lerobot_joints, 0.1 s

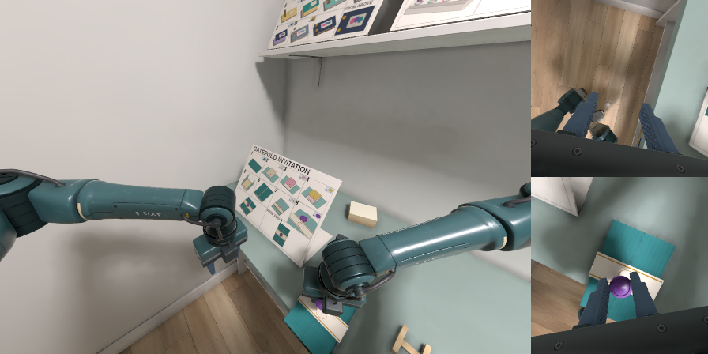R joints 96 39 -115 134 -115 76 111, 341 -135 70, 23 -4 -97, -20 -98 -1, 29. L joints 94 32 -101 116 -100 86 -57, 407 109 115, 14 10 -98, 63 -77 1, 56. Torso joints 379. Base. Camera 120 0 532, 87 0 -50, 0 -100 0
{"right_j1.pos": 95.7, "right_j2.pos": 39.3, "right_j3.pos": -114.9, "right_j4.pos": 133.8, "right_j5.pos": -115.2, "right_j6.pos": 75.7, "right_j7.pos": 111.1, "right_grip.pos": 26, "left_j1.pos": 94.0, "left_j2.pos": 32.5, "left_j3.pos": -101.0, "left_j4.pos": 115.7, "left_j5.pos": -99.8, "left_j6.pos": 85.5, "left_j7.pos": -56.5, "left_grip.pos": 51, "t1.pos": 378.9, "forward.pos": 0.0, "left.pos": 0.0, "turn_left.pos": 0.0}

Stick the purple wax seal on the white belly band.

{"right_j1.pos": 93.0, "right_j2.pos": 39.7, "right_j3.pos": -116.8, "right_j4.pos": 132.8, "right_j5.pos": -119.1, "right_j6.pos": 74.5, "right_j7.pos": 111.2, "right_grip.pos": 22, "left_j1.pos": 93.9, "left_j2.pos": 32.5, "left_j3.pos": -101.0, "left_j4.pos": 115.7, "left_j5.pos": -99.8, "left_j6.pos": 85.5, "left_j7.pos": -56.5, "left_grip.pos": 51, "t1.pos": 378.8, "forward.pos": -0.2, "left.pos": 0.0, "turn_left.pos": 0.0}
